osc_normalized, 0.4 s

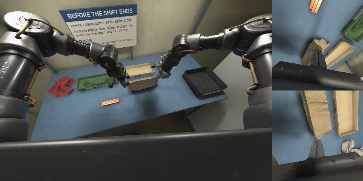R 570 -197 142, 21 12 -97, 96 18 23, 2. L 523 45 140, 29 -19 -94, 87 46 17, 1. Base. Head -3 57. Camera 120 -4 669, 54 -3 -84, -5 -100 0

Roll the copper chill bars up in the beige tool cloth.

[-0.198, -0.042, -0.176, 0.000, 0.013, -0.001, 1.00, -0.205, -0.038, -0.179, 0.012, 0.023, 0.001, 1.00, 0.000, 0.000, 0.000, 0.000, 0.000]
